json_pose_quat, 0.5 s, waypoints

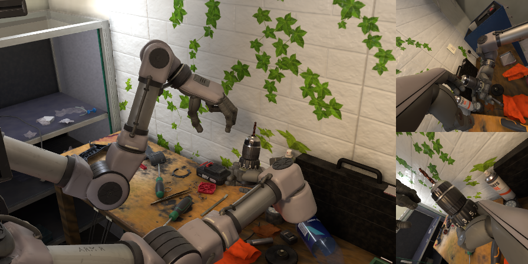R 611 112 909, -58 81 -10, 80 54 -26, 1, tips 29 60 104, 26 108 122, 5 43 111, -11 54 122, -40 102 103. L 599 157 1026, 20 2 -98, -74 66 -14, 56, tips 15 -11 124, 24 -82 125, 5 -82 125, -11 -40 66, -27 -38 59. Base. Camera 97 -654 1462, 44 79 -43, 86 -50 -3
{"right": {"position": [0.611, 0.112, 0.909], "rotation": [0.631, -0.425, -0.609, -0.225], "gripper": 0.001, "thumb": [0.029, 0.060, 0.104], "index": [0.026, 0.108, 0.122], "middle": [0.005, 0.043, 0.111], "ring": [-0.011, 0.054, 0.122], "little": [-0.040, 0.102, 0.103]}, "left": {"position": [0.599, 0.157, 1.026], "rotation": [0.094, -0.411, 0.906, -0.033], "gripper": 0.056, "thumb": [0.015, -0.011, 0.124], "index": [0.024, -0.082, 0.125], "middle": [0.005, -0.082, 0.125], "ring": [-0.011, -0.040, 0.066], "little": [-0.027, -0.038, 0.059]}, "base": [0.000, 0.000, 0.000]}

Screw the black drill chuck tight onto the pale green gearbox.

{"right": {"position": [0.606, 0.116, 0.908], "rotation": [0.639, -0.420, -0.608, -0.212], "gripper": 0.000, "thumb": [0.028, 0.072, 0.093], "middle": [0.005, 0.040, 0.109], "little": [-0.040, 0.102, 0.104]}, "left": {"position": [0.591, 0.145, 1.018], "rotation": [0.248, -0.300, 0.919, -0.063], "gripper": 0.057, "index": [0.024, -0.083, 0.125], "middle": [0.005, -0.083, 0.125]}}
